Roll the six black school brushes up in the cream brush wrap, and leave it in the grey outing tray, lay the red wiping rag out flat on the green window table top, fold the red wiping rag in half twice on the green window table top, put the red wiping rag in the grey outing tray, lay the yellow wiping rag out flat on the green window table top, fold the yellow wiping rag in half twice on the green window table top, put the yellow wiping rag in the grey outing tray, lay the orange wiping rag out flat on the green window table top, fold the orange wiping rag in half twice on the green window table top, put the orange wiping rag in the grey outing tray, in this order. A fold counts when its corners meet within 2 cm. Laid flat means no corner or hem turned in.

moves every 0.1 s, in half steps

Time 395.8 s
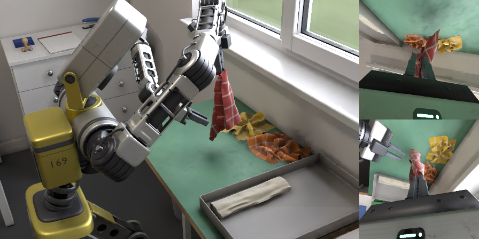C530 R524640571512599507542489590003e503607499 L512682562581557512484502599017e448620617

L511508512501528492500
L511508510501528492500
L509508510501526492500
L508506509503522492500
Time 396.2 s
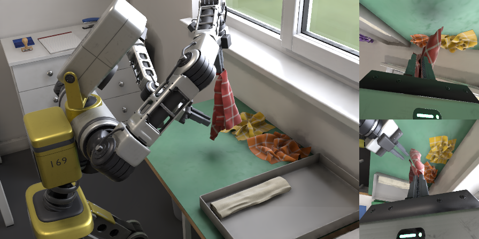C530 R524640571512599507542489590003e503607499 L514684565585552496504501600017e440624625

L506504508502518494500
L506504506499516496500
L509504503
L513504500
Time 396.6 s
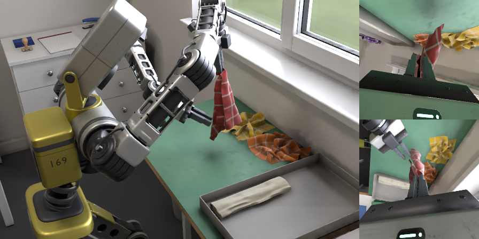C530 R523640571512599507542489590003e503607499 L516685566586550489513500599017e436627629

L518504496
L522504497e515496488
L522504497
L524504498
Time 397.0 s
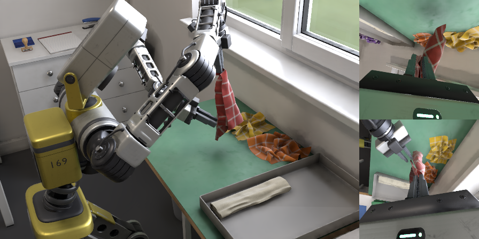C530 R524640570512599507542489590003e503608499 L520686565586550489513500599017e439627627

L525504496
L522504497
L518504498
L513502498
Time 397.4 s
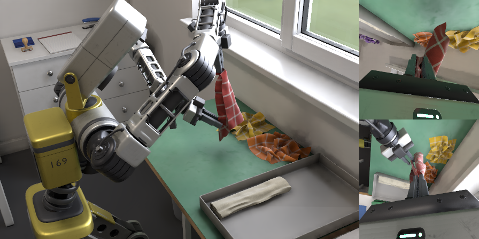C530 R524640571512599507542489590003e503608499 L525687565586550489513500599017e442628625

L509500499
hold
hold
L500500500500500500483
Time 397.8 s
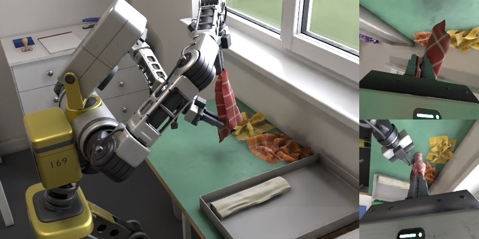C530 R524640571512599507542489590003e503608499 L526687564586550489513500599012e443628625

hold
hold
hold
hold
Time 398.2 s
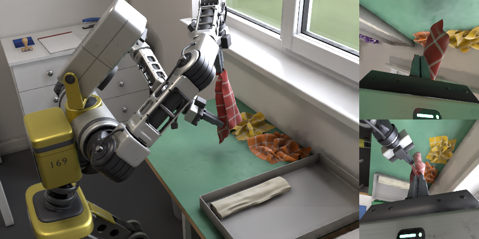C530 R524640571512599507542489590003e503608499 L526687564586550489513500599002e443628625

hold
hold
hold
hold
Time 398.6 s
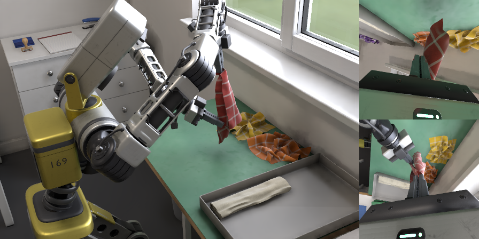C530 R524640571512599507542489590003e503608499 L526687564586550489513500599002e443628625

hold
L500500500502502501500
R501500498498498499500 L498500499
R502502494497494501500 L496502499501502503500
R504504493499492502500 L494502498502504505500
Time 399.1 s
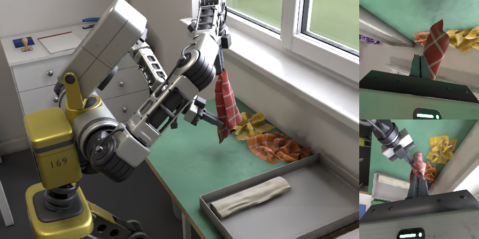C530 R524640570512599506540490591003e503608499 L525687564585551488514500599002e442628625

R507504492499490502500 L494502498504506506500
R508504490497486501500 L492502499506508506500
R506506489497484501500 L490502499508510509500
R506508487497482501500e508498484 L488500498507510511500
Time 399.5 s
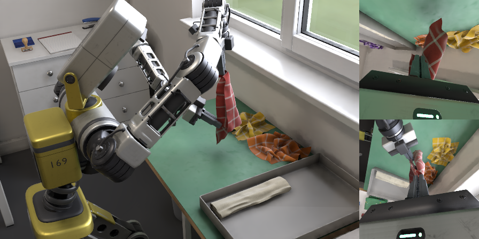C530 R525641568510599506532491594003e505609498 L524687564582556486520496598002e441624624

R510508484497482501500 L485500499509510511500
R510506484497480501500 L483500501508512513500
R510508484497478503500 L482500502510514514500
R512508483497478503500 L481498506510514514500e483464488
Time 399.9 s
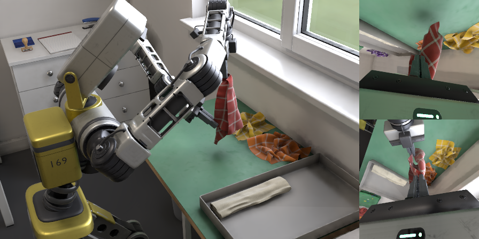C530 R527643565508600505517493598003e507609494 L520687564575564483529492596002e439616621

R513510481497476503500 L477496507512514515500e480468491
R511510480497476501500 L474494508511516517500e476466490
R511510480497476501500 L473488512511516517500e473462487
R511508480497476503500 L475484517511516517500e472466488
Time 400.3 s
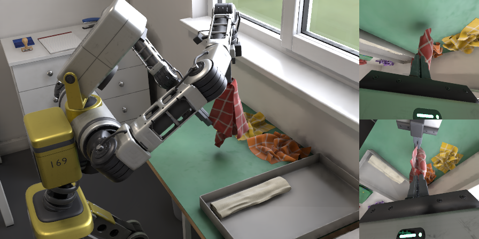C530 R530645561506600505500495600003e510611491 L515686566565573480540489591002e434609619

R512508483497476503500 L476482519513516517500e471478499
R512510483497476503500 L476478521513518517500e472498514
R510510482497476503500 L475472523513518519500e473510523
R510508482497478501500 L478468526513518519500e478512520
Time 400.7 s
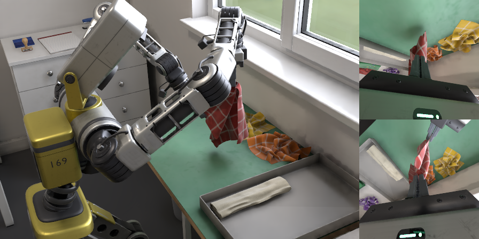C530 R532647557503600503482497598003e512613489 L510681571553582480552487584002e428607621

R510508482497478501500 L482464528513520519500e485510514
R512508483497480501500 L488460528513520519500
R510508484497482501500 L494458530513518517500
R509506486497482501500 L499456529515518518500
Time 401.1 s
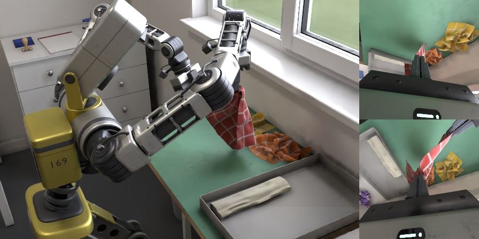C530 R534649553502600502468499595003e514615486 L507672577539590482565487575002e425608623

R508506488497484501500 L502454526513518517500
R508506490497486501500 L507454523513518517500
R504504493497490501500 L511454523511516517500
R504502495499492502500 L514456520511516517500e529484472
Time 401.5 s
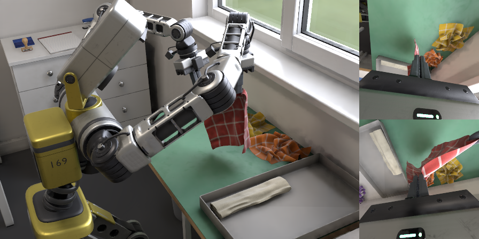C530 R536650551500600500458500591003e515616485 L508662582525596486575490565002e429607621

R501502496499494502500 L514460520512514515500
R501502496 L513462517512514515500
L512464515510514514500
L513468511509512511500
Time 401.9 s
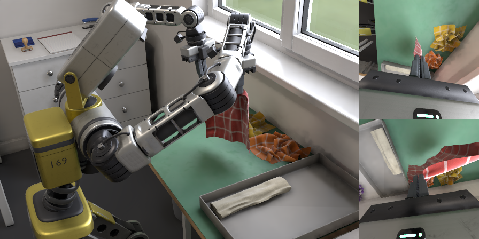C530 R536650551500600500455500590003e515616485 L511654586513599492583494556002e436605614

L513474511509510510500
L514478509509510510500
L513480506508510509500
L509484505506508508500
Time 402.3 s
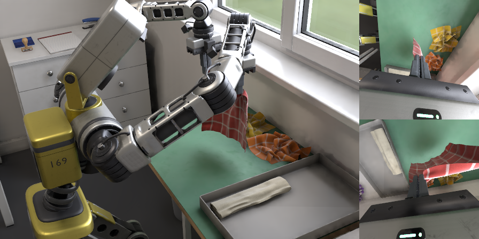C530 R536650551500600500456500590003e515616485 L514648588505600497587497549002e442605609

L507488504504506508500
L505490504504506506500
L504492501
L502496501502502501500
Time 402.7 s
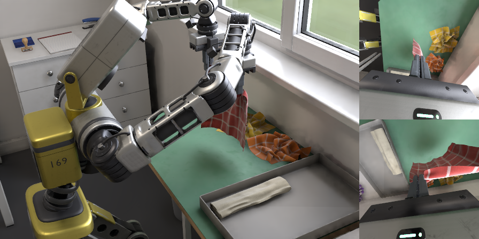C530 R536650551500600500456500590003e515616485 L515646588501600500589500545002e446605605

L502498501
hold
L500500500
hold
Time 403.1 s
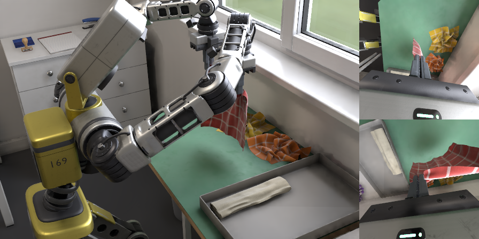C530 R536650551500600500456500590003e515616485 L515646588500600500589500545002e446605605

hold
hold
hold
hold
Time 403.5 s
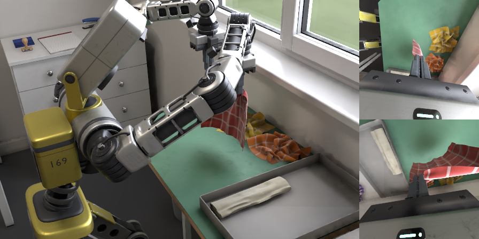C530 R536650551500600500456500590003e515616485 L515646588501600500589500545002e446605605

hold
hold
hold
R513504506 L513504506504504499500
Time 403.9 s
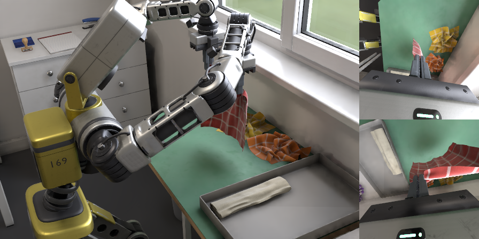C530 R536650551500600500456500590003e515616485 L515646588501600500589499545002e446605605

R526508511 L525506513511506499500
R532512513 L531512515513508500500
R530514512 L529516514513508498500e520504477
R523520512 L527518513512508496500
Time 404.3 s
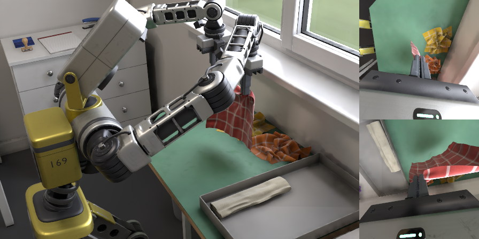C530 R543653554499600500456500590003e515618490 L521649592501600509592495539002e450606601

R520526509 L523522512512506496500
R515530505 L518528508511506498500
R509532503501500498500 L513532506513508498500
R504534501e508508490 L506534502513508498500
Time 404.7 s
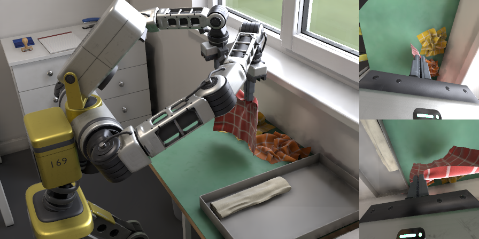C530 R545659555500600500455500590003e516621491 L525655593504598518594490534002e453608600

R498534499 L499534497511506498500
R493532496 L495534496511506498500
R489532494 L491534497511508498500
R482530492 L484530492e487492508
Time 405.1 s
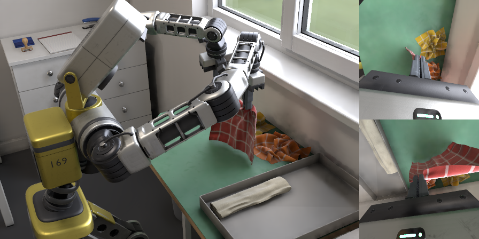C530 R544666554500600500456500590003e518623488 L523662593507596526595486528002e452608601

R474526489 L476526490501502496500e482488511
R471524486 L473526487499500496500
R473526487 L473528487501500496500
R473528487 L473530487501500498500
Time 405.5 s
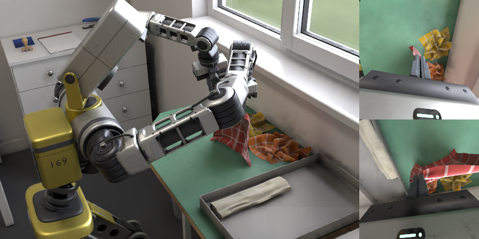C530 R538672551501600500456500590003e520625482 L518668590509596526595483528002e448606604

R473528487 L473530487499500497500
R473526487e505502479 L473528487499502496500
R473528487e503500478 L475528487499502496500
R473528487 L475528487499500496500
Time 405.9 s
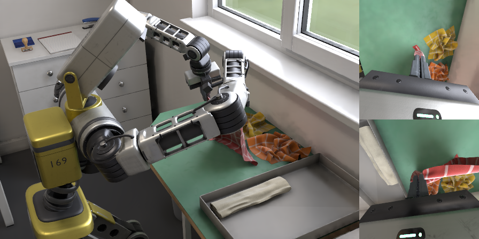C530 R532678548501600500455500590003e521626477 L512674587512596526594480527002e445605607

R475528487 L475530487
R475528487 L475530487499500497500
R475528487 L475532487499502496500
R475528487 L475530487e491494501
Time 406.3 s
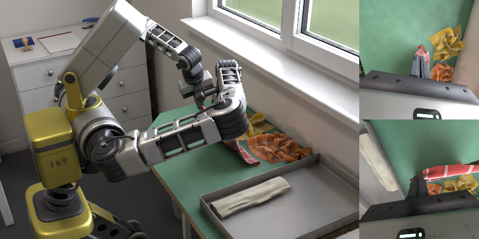C530 R527684545500600500456500590003e522628474 L507681584515595526594478527002e443605609

R473528487 L474530489501500498500
R473528487 L475530487501500498500
R475528487 L475530487499500496500
R475528487 L475530487499500496500
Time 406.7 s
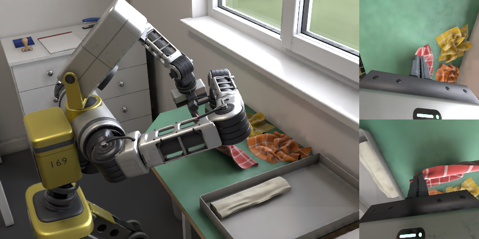C530 R521690543500600500456500590003e523630471 L501687581517595526593476527002e442604609

R473528487 L474528489499502496500
R473528487 L475530487
R475528487 L475530487499500496500
R475528487 L475530487
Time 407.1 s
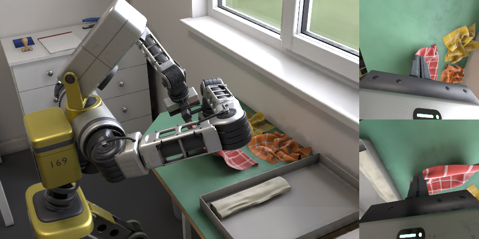C530 R515696540500600500456500590003e524632469 L496694579520595526592473527002e442605609

R473528487e500502494 L475528487501500496500e503494491
R473528487 L475530487e508496490
R473526487 L473528487499502496500e507498492
R473526487 L473530487
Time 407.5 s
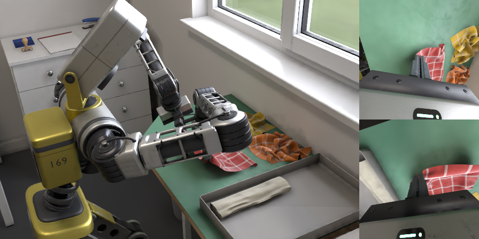C530 R510702537500600500456500590003e524633467 L490700576523594526592470526002e443604608

R471526486 L473528487499500496500
R471526486 L473528487
R471524486 L471526486501500496500
R471524486 L471526486499502496500
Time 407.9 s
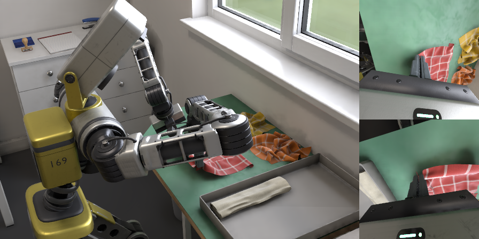C530 R503707534500600500456500590003e524635467 L485706573526593526591468526002e446605606

R469522485 L471526486
R469520485 L469524485499500497500
R467520485 L469522485501500496500
R468518483 L467520485501500496500e517504481
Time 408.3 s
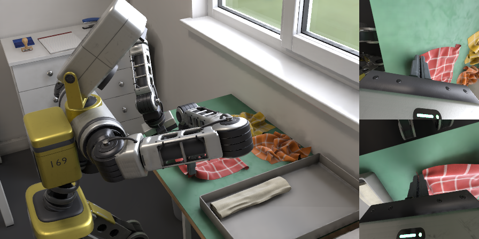C530 R497712530500600500456500590003e525637467 L478711570528592526590465525002e449607604

R469514485 L469516485
R479512493 L480514489499500497500
R489512501 L494512494
R496512505 L501512496
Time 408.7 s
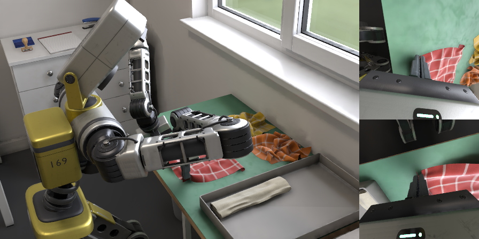C530 R493714529500600500456500590003e525638468 L475714568529592525590464526002e452609601

R498510506 L503512497
R499510504 L503512499
R499510504 L501510498
L501506498
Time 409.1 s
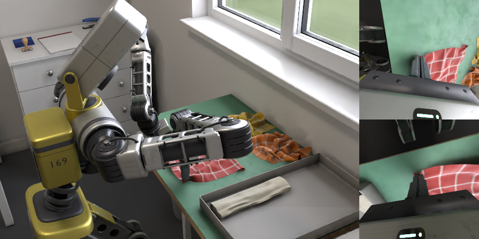C530 R492716530500600500456500590003e525640469 L475716567529592525590464526002e454611600

hold
hold
R504490501 L502488501501500503500
R506478502 L505476504
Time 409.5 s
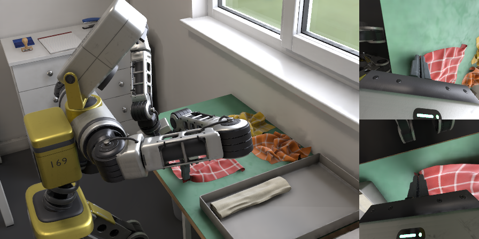C530 R493715530500600500456500590003e525640469 L475715567528592526590465526002e454610600

R508470503e496476494 L507468504501500504500
R509466503 L507466504
R511462504 L511462506499500504500
R513458505 L513458506501500504500
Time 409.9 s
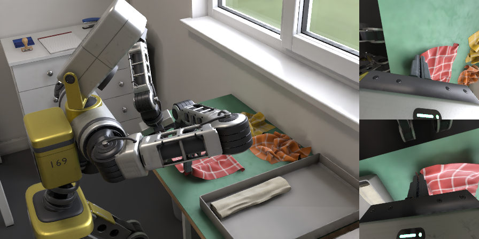C530 R495708531500600500456500590003e524635468 L477707569526593525591468526002e448605603

R516454508 L514452507501498504500
R518452508 L514450509501498504500e465476511
R520450509 L518448510498500506500e464480513
R522448510 L521446512501500504500
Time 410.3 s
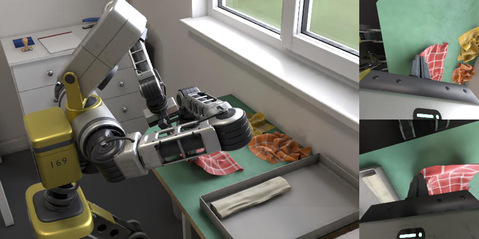C530 R499697533500600500455500590003e523631466 L481696570522594525592471526002e440600605

R526446511 L523446514501500504500
R528446512 L523444514501500504500
R530446512 L526442515499498504500
R532444513 L531442515501498504500
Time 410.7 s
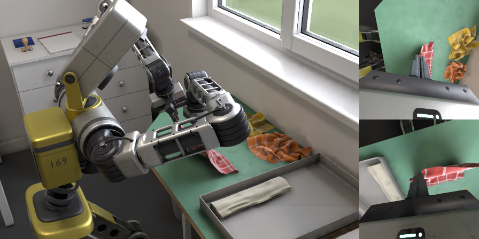C530 R505685535500600500456500590003e522627465 L486684574519595525593474527002e435599609

R535444516 L532442517501500504500
R537446517e490478509 L534442518501500504500e489494501
R538448517e492478512 L536442519e493494496
R538448517e493482514 L538444519501500504500e500496494
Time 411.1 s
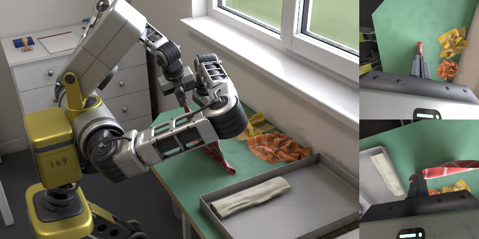C530 R513674539500600500455500590003e520622467 L493671577516595525593477527002e433598609

R540450518e494484517 L539448522501498504500e506498494
R542452519 L539450522501498504500e511500491
R543456521 L542452521501500504500e516502491
R543460521 L543456521501500504500e519504487
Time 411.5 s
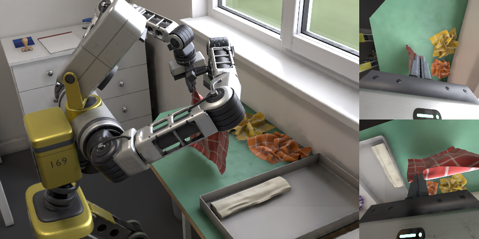C530 R522664543500600500455500590003e519619471 L502661582512596525594481528002e435598608

R543462521 L543460521499500504500e522504486
R544466519 L542464521499500504500
R542470519 L542468521501500504500
R542476521 L542472521
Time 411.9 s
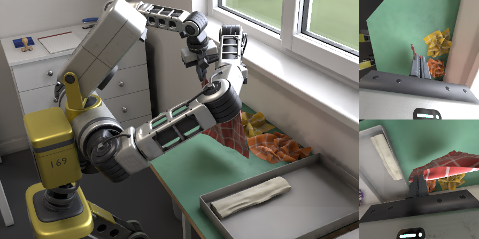C530 R531657547500600500455500590003e518618478 L511653586509597525595484528002e440599604

R540480520 L540478520501498503500
R538484519 L538482519501498504500
R537488517 L536488519
R535494516 L533490515501500504500
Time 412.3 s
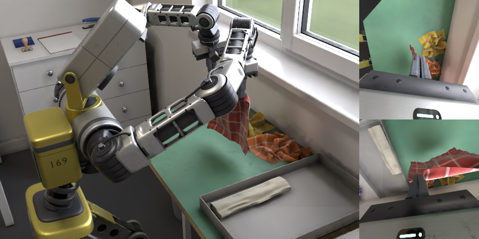C530 R539653551500600500455500590003e516618485 L519650590506597525595487529002e447602601

R531498515 L529494514501500504500e527512476
R525500513 L525498513501500504500e524510479
R514500507 L516502510e515508488
hold
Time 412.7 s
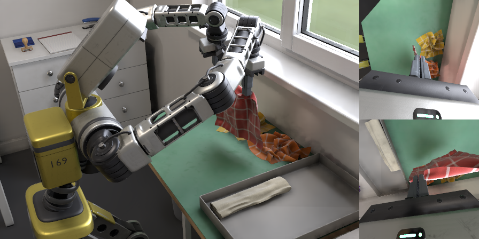C530 R543653554500600500456500590003e515619490 L523649593503597525595489529002e452605597

hold
hold
hold
hold
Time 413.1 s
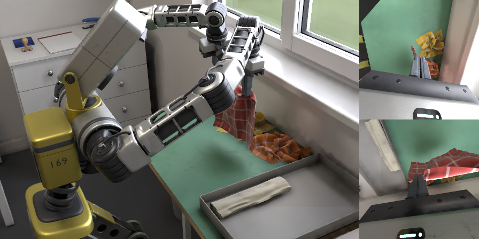C530 R543653554500600500456500590003e515619490 L523649593504597525595489529002e452605597

hold
hold
hold
hold
